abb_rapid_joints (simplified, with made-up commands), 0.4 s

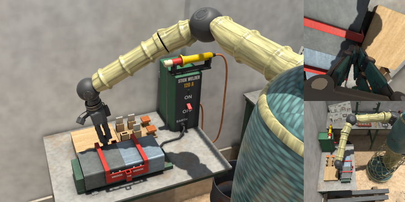R joints 98 17 51 74 -73 -68 -15, 857 -101 148, -8 -16 -98, 90 -43 -1, 9. Torso joints 768. Base. Camera -63 582 1049, 58 -61 -55, -73 -69 -1
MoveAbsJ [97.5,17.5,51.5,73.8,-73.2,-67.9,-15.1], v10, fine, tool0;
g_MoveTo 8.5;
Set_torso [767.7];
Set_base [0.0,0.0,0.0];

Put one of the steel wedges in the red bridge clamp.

MoveAbsJ [96.9,17.2,51.1,73.3,-73.2,-67.4,-15.2], v30, fine, tool0;
g_MoveTo 0.0;
Set_base [0.2,0.0,0.0];
